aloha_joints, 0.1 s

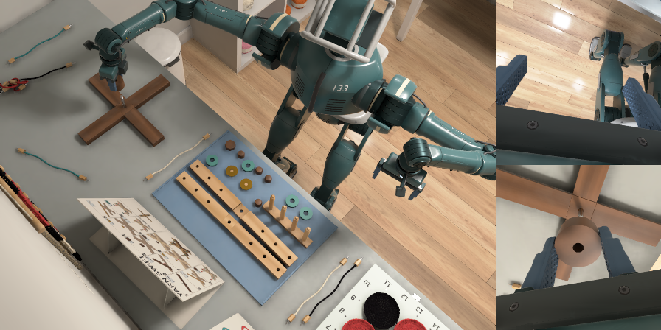R joints 120 78 -110 73 -92 98 -116, 423 -598 982, 3 -9 -100, -94 -33 0, 46. L joints 125 91 -90 135 -63 114 -130, 248 343 1030, -1 0 -100, 0 -100 0, 110. Torso joints 322. Base. Camera 1019 303 2370, -38 -23 -89, -57 82 3
[2.189, 1.583, -1.578, 2.358, -1.104, 1.997, -2.262, 1.00, 2.092, 1.364, -1.920, 1.273, -1.606, 1.712, -2.030, 0.42, 0.322, 0.000, 0.000, 0.000]

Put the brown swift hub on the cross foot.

[2.189, 1.582, -1.578, 2.358, -1.103, 1.997, -2.262, 1.00, 2.079, 1.368, -1.923, 1.276, -1.605, 1.695, -2.030, 0.33, 0.322, 0.000, 0.000, 0.000]
